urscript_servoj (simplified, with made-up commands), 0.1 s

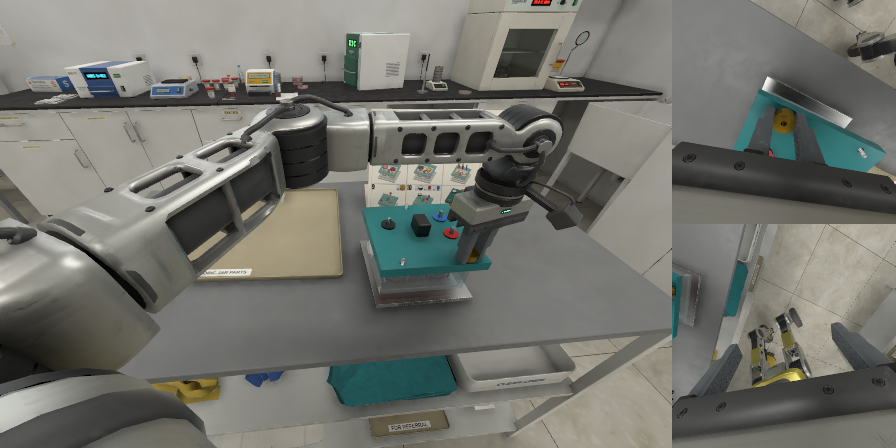R joints 140 57 -100 108 -53 111 -107, 330 -250 360, 0 0 -100, -29 -96 0, 110. L joints 93 7 -90 66 -87 91 -71, 510 -2 133, -1 -1 -100, -76 65 0, 24. Torso joints 416. Base. Camera 114 43 451, 68 39 -62, 50 -86 0
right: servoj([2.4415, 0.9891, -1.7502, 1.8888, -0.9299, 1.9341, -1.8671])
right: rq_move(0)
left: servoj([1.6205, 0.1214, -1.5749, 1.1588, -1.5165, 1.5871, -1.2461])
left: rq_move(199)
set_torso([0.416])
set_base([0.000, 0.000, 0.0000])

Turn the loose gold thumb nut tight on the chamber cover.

right: servoj([2.4414, 0.9876, -1.7502, 1.8884, -0.9296, 1.9337, -1.8664])
left: servoj([1.6182, 0.1227, -1.5710, 1.1595, -1.5274, 1.5924, -1.6995])
left: rq_move(255)
set_base([0.000, 0.000, -0.0002])
